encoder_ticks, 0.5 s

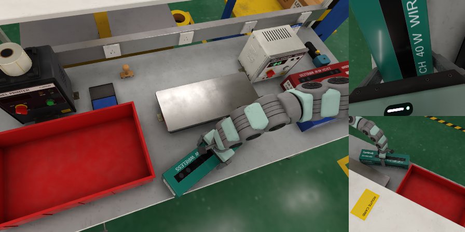R joints -12 2 23 18 47 -27 -21, 491 -161 37, 0 0 -100, 33 -94 0, 110. Torso joints 517. Base. Camera 786 -16 867, -23 -38 -90, -94 32 11
1915,2068,2315,2251,2584,1735,1806,110,517,0,0,2048

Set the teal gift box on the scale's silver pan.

1916,2068,2314,2251,2584,1735,1808,70,517,0,0,2048
